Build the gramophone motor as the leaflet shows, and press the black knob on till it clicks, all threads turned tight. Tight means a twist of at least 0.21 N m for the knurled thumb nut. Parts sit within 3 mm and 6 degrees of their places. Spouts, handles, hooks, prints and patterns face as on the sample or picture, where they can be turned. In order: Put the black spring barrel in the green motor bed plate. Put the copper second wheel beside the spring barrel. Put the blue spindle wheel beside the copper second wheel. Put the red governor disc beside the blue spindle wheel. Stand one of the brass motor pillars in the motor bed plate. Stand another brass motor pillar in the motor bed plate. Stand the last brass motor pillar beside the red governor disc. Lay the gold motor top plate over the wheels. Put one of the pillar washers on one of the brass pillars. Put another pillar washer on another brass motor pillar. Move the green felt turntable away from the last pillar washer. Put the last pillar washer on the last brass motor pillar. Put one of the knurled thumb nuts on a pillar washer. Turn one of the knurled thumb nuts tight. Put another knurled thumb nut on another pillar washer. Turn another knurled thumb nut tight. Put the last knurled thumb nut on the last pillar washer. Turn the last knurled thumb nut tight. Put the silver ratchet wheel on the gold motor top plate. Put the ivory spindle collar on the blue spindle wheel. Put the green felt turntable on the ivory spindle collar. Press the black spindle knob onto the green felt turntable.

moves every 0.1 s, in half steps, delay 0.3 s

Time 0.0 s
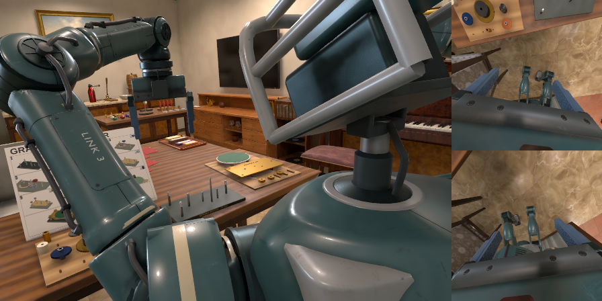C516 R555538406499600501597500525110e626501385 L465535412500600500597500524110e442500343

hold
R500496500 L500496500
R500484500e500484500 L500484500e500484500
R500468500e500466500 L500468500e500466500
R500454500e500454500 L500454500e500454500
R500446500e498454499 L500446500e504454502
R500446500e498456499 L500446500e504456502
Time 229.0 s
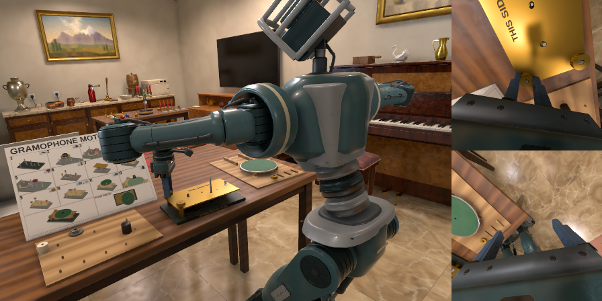C516 R598577558500600500600500507101e670537538 L445603481500600500497500400026e441537406

L501500502500600500500e499496503
L501500502500604500500
L501500502500604500500
L501500502500598500500
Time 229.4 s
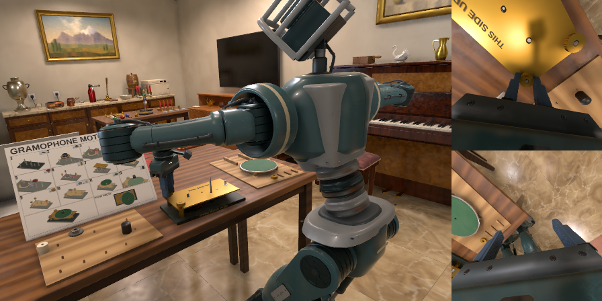C516 R598577558500600500600500507101e670537538 L445603481500600500448500415028e441537406

L500500500502580499490
L502500499502560499490e500492500
L502500499500534500490
L501500502500514500500
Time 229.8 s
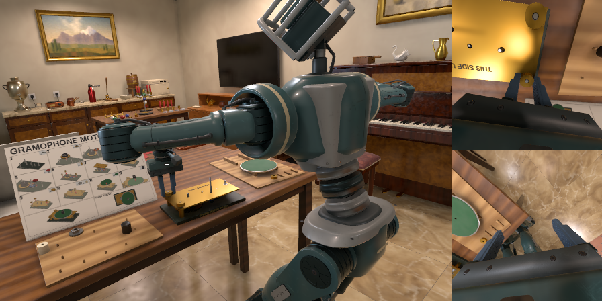C516 R598577558500600500600500507101e669537538 L445603481500600500405500468027e441537406

hold
hold
hold
hold
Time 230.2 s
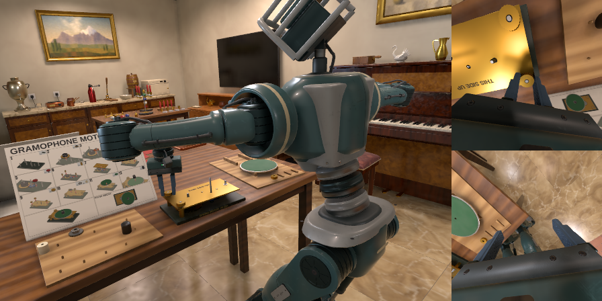C516 R598577558500600500600500507101e669537538 L445603481500600500401500488027e441536406

L500500500500502500510
hold
L500500500
hold
L500492500
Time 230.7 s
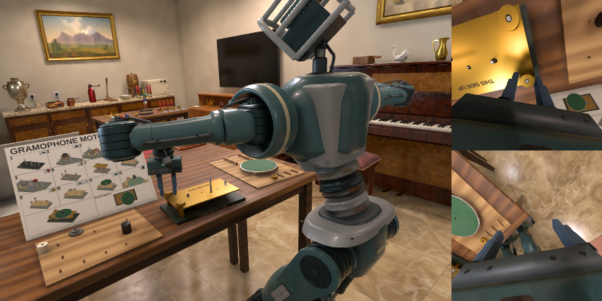C516 R598577558500600500600500507101e670537538 L445603481500600500401500489037e441536406

L500478500
L509458505500490500505
L523444511500474500500
L544452523500454500500
L567476536500432500500
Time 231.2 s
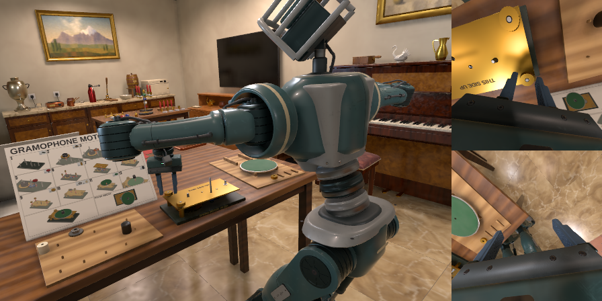C516 R598577558500600500600500507101e670537538 L446600481500600500401500489037e441535406

L583496542500418500500
L586504545500412500500e494500570
L586504545500410500500e497498575
L585504543499410498500e501500580
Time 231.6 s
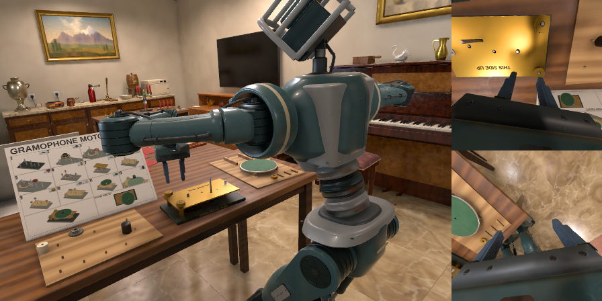C516 R598577558500600500600500507101e670537538 L456592486500600500412500452042e440534415

L585504543501410497500e505502580
L585504543502412499500e512502583
L586504545500410500500
L585504543500410500500
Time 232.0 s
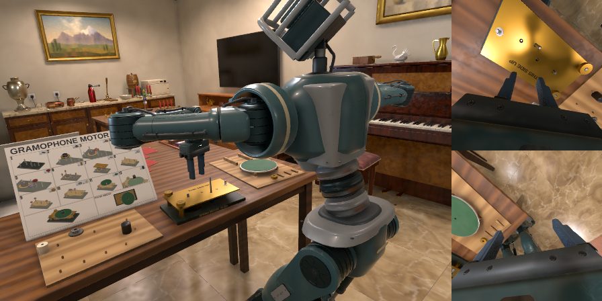C516 R598577558500600500600500507101e669537538 L474593495500600499458499409042e440534431

L585504543500412500500
L585504543500410500500
L585504543502410499500e540506583
L585504543502410499500e546504580
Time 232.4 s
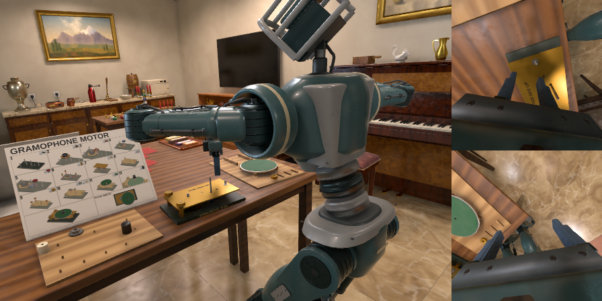C516 R598577558500600500600500507101e669538538 L492594504500600500520500402042e445535450

L585504543499410498500e552504579
L584504544499412498500
L585502543500412500500
L585502543502412499500
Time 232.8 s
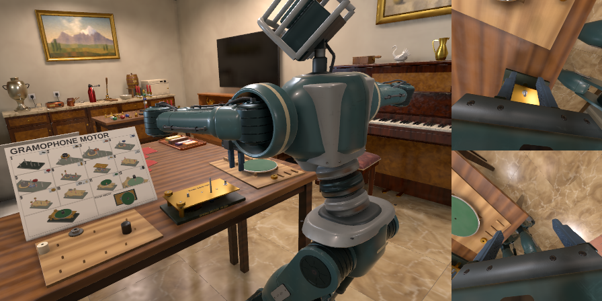C516 R598577558500600500600500507101e670537538 L510595513500600500575500434042e454536467

L585504543502412499500
L586508545502412499500e575506559
L577522540500420500500
L562542532500432500500
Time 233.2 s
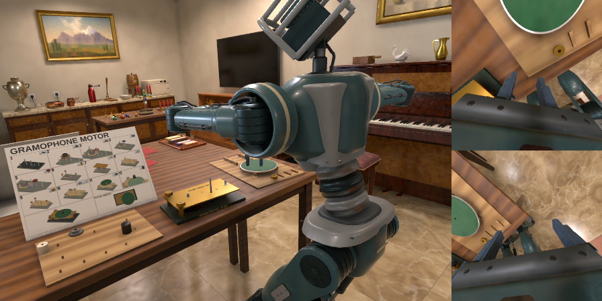C516 R598577558500600500600500507101e670537538 L528595522500600500600500491042e468539482

L541554520502452499500
L520550510502476499500
L506532504
L500514500
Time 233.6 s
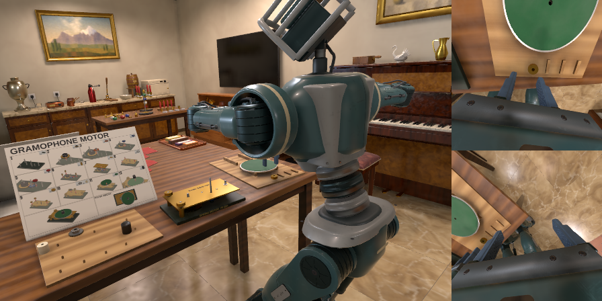C516 R598577558500600500600500507101e669538538 L544602530500600499590501544042e481543490

hold
hold
hold
hold
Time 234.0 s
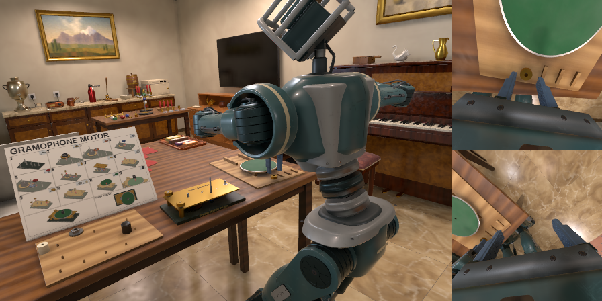C516 R598577558500600500600500507101e669537538 L545607531500600500587500549042e482545490

L500512500
L497524499
L499532498
L497528499
L500518500
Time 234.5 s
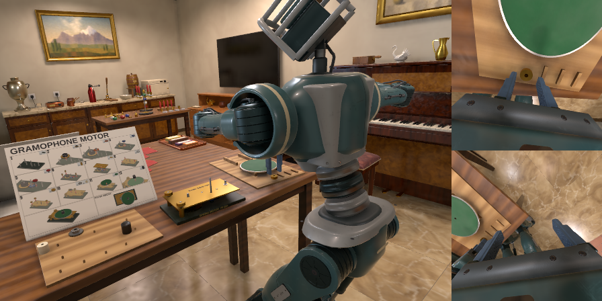C516 R598577558500600500600500507101e669538538 L545610531500600500587500549042e482547489

hold
hold
L500500500500500500496
hold
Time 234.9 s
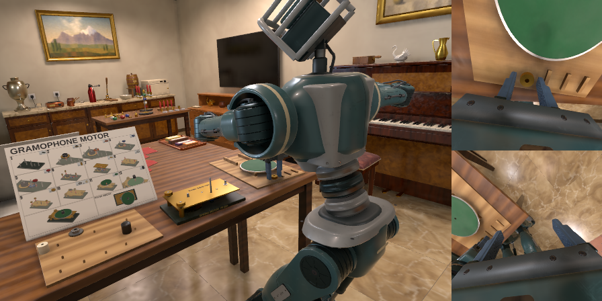C516 R598577558500600500600500507101e669538538 L545614531500600500587500549042e483549489

L500500500500500500496
hold
L500500500500500500496
hold
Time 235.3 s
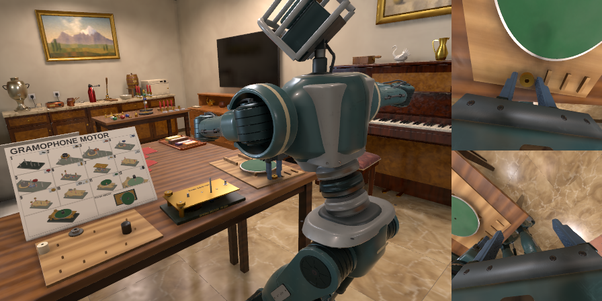C516 R598577558500600500600500507101e669538538 L545614531500600500587500549034e483549489

L500500500500500500496
hold
L500500500500500500496
hold
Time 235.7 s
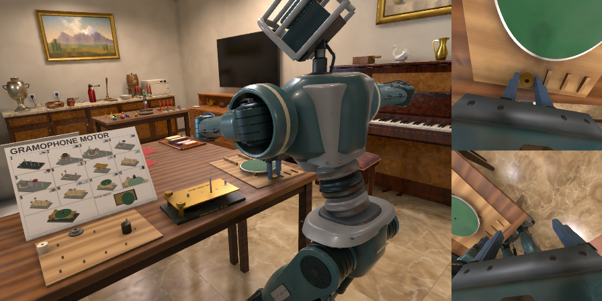C516 R598577558500600500600500507101e669538538 L545614531500600500587500549027e483549489

L500500500500500500496
L500500500500500500505
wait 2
L500484500
L494468496500496500500
L472458483500480500500e467472487
L446458466500460500500
L427462455500444500500
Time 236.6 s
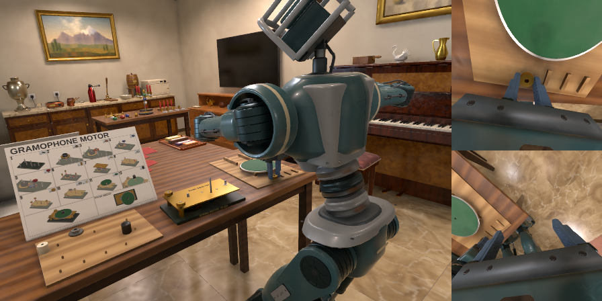C516 R598577558500600500600500507101e669538538 L545612531500600500587500549027e482548489

L419470448497436499500
L414474446498434501500
L414474446498434501500e426486429
L416472445500436500500e433480426
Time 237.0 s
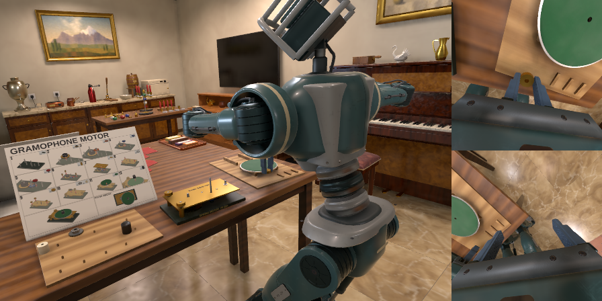C516 R598577558500600500600500507101e670537538 L533604523500600501568499574027e468543480

L416472445498436501500
L414472446498434501500
L415474448500434500500
L417478449500434500500
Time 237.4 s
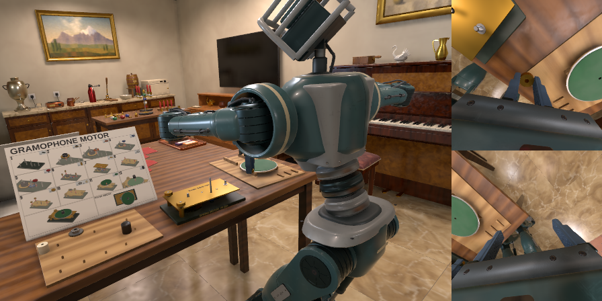C516 R598577558500600500600500507101e670537538 L515598512500600501527499596027e453540464

L426486454498442501500
L449506469498462501500
L475522485500484500500
L494520496500496500500
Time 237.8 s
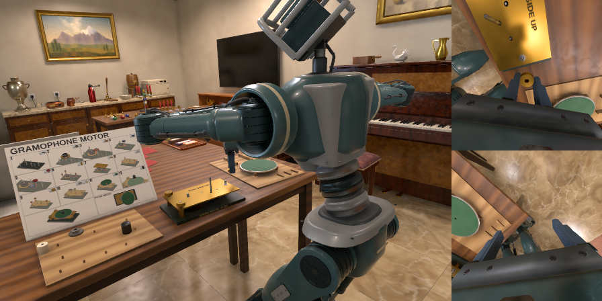C516 R598577558500600500600500507101e670537538 L497593501500600500479500598027e443538445

L499508498
hold
hold
L508504503
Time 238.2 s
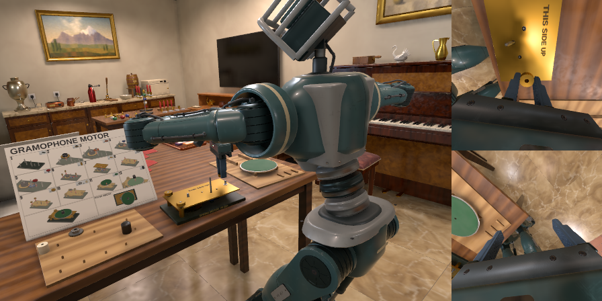C516 R598577558500600500600500507101e670537538 L492596498500600500467500594027e442540441

L513508505e506498517
L513512505
L508510503
L504512500
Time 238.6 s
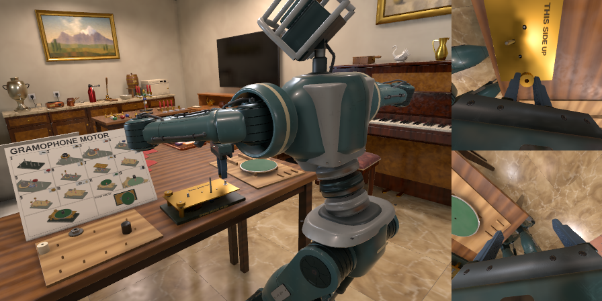C516 R598577558500600500600500507101e670537538 L494597498500600500467500595027e443540443

L502512499
L500512500
L500512500
L500512500
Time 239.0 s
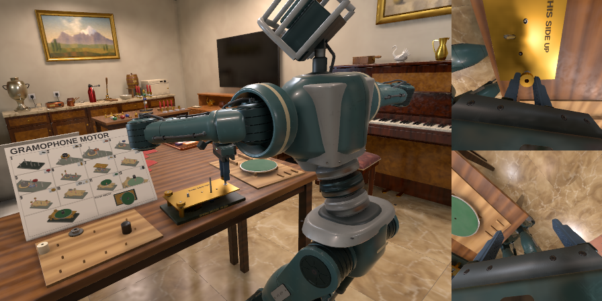C516 R598577558500600500600500507101e670537538 L495599498500600500468500595027e443541444

L500512500
L500508500
hold
hold
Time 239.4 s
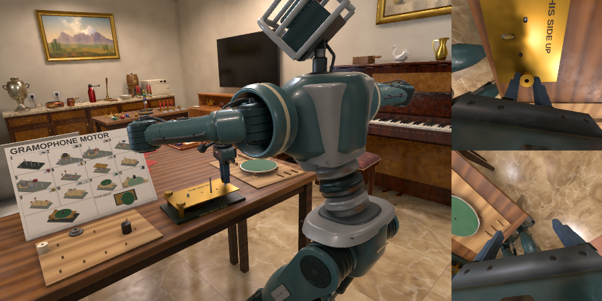C516 R598577558500600500600500507101e670537538 L495602499500600500467500595027e443543444

L500504500500524500504
L500504500500552500500
L500502500500582500500
L500502500500606500500e499486503
L500502500500620500500
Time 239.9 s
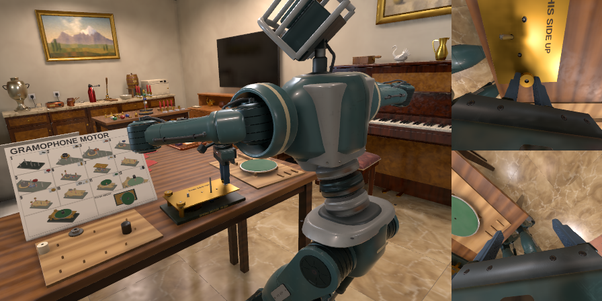C516 R598577558500600500600500507101e670537538 L495602499500600500478500598026e443542444

L500502500500620500500
L500502500500620500500
L500502500500622500500
L500502500500622500500e499484503
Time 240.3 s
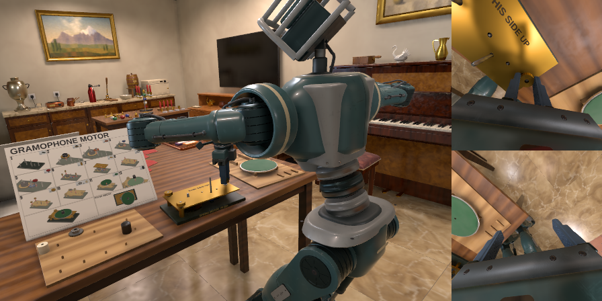C516 R599577558500600500600500507101e670537538 L495602499500600500551500586026e443540444

L500502500500620500500
L499502498500622500500
L499502498500620500500
L499502498500618500500
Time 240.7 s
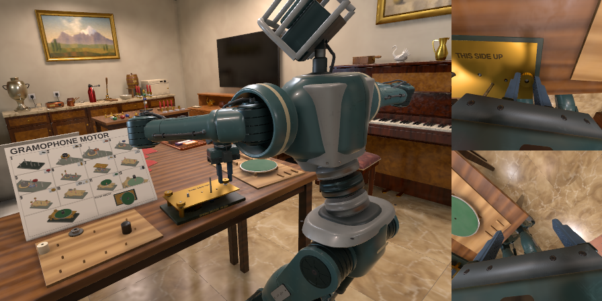C516 R598577558500600500600500507101e670537538 L495602499500600500598500517026e443538445

L500502500500622500500e498488501
L500500500500620500500
L500500500502620499500
L500500500502620499500
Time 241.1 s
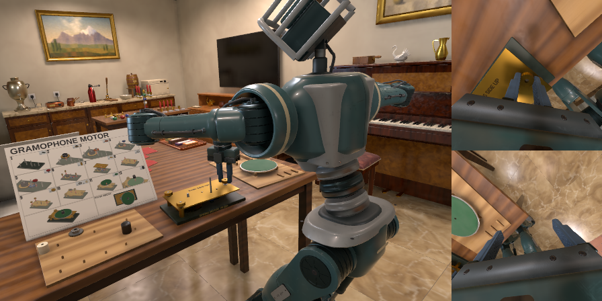C516 R598577558500600500600500507101e669537538 L495602499500600500577500437025e443537445

L500500500500622500500e499488503
L500500500500620500500
L500500500502620499500
L500500500502620499500
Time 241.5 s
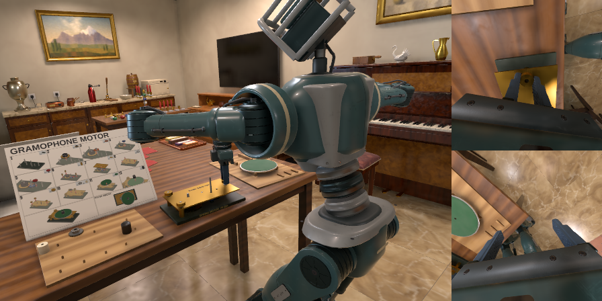C516 R598577558500600500600500507101e669538538 L495602499500600500501500400025e443535445

L500500500500620500500e499492503
L500500500500618500500
L500500500502620499500
L500500500502620499500e499488498
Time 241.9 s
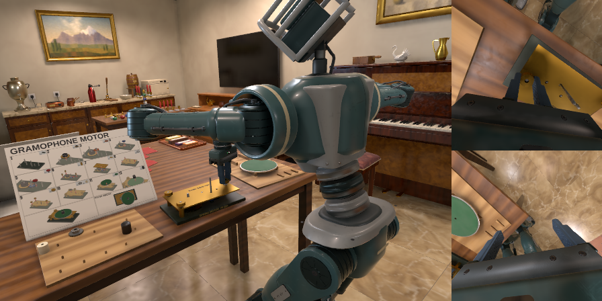C516 R598577559500600500600500507101e669538538 L495602499500600500424500435025e443534446

L499500498502616499500
L499500498500596500500
L499500498500570500500
L499500498500538500500
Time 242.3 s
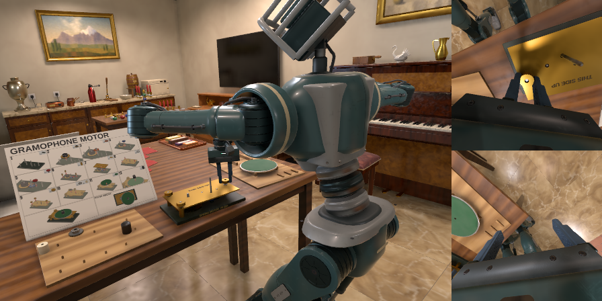C516 R598577558500600500600500507101e670537538 L495602499500600500401500514025e443532446

L499500498500514500500
hold
hold
L499500498500474500510
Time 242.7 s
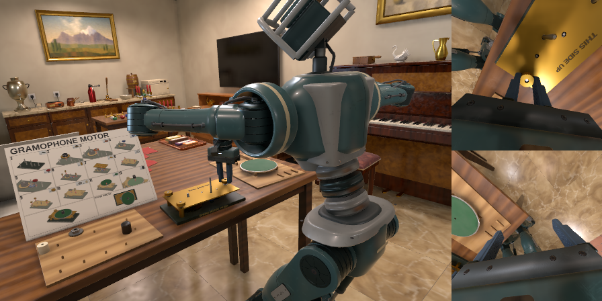C516 R599577558500600500600500507101e670537538 L495602499500600500416500554025e443532446

L499500498500446500508
L500500500500414500500
L501500502500390500500e500502500
L501498502500380500500
